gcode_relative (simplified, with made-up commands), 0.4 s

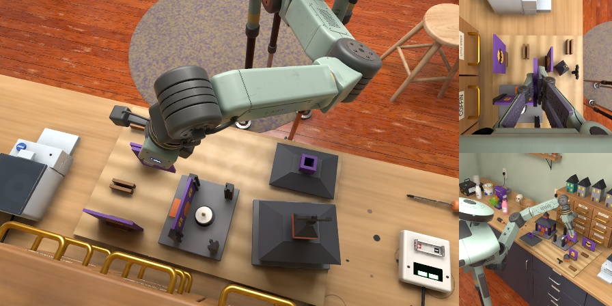R 800 -6 188, 11 -41 -90, -96 -26 1, 5. Base. Camera 920 242 713, -35 -21 -91, -51 86 -1

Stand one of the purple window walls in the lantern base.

G91 G1 X48.1 Y78.3 Z1.6 A0.0 B0.0 C0.0 S0.0
